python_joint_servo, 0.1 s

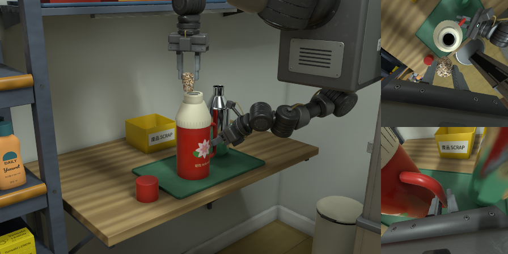R joints 20 21 -76 100 38 -50 28, 501 -49 82, 78 25 -58, 31 -95 0, 13. L joints 112 13 -110 110 -69 14 122, 473 93 346, 1 0 -100, -90 -44 -1, 37. Torso joints 910. Base. Camera -328 975 588, 63 -70 -32, -74 -67 0
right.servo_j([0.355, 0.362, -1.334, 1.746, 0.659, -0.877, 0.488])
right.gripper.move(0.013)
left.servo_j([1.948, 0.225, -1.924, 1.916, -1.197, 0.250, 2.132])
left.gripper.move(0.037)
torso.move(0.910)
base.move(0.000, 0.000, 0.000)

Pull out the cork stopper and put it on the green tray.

right.servo_j([0.355, 0.362, -1.334, 1.745, 0.661, -0.876, 0.487])
right.gripper.move(0.000)
left.servo_j([1.962, 0.350, -1.970, 2.078, -1.168, 0.195, 1.961])
left.gripper.move(0.031)
